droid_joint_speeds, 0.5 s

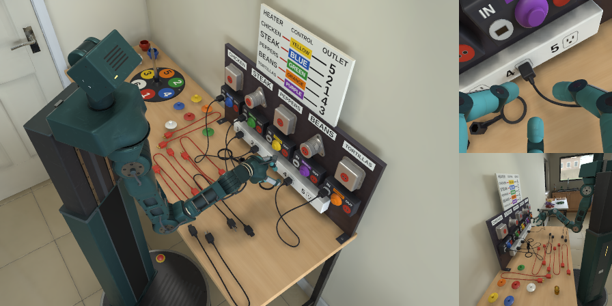R joints -37 4 124 42 -58 120, 411 352 180, 48 53 -70, 11 -82 -56, 40, tips 0 -28 153, 25 14 152, -24 14 153. Torso joints 675. Base. Camera 603 -570 1308, -25 63 -73, 92 38 1

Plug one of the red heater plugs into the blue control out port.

[-1.02, 0.14, 0.08, -1.34, -0.75, 0.46, 0.73, 0.000, 0.000, 0.000, 0.000, 0.000, 0.000, 0.000, 0.000, 0.000, 0.000, 0.000, 0.000, 0.000]
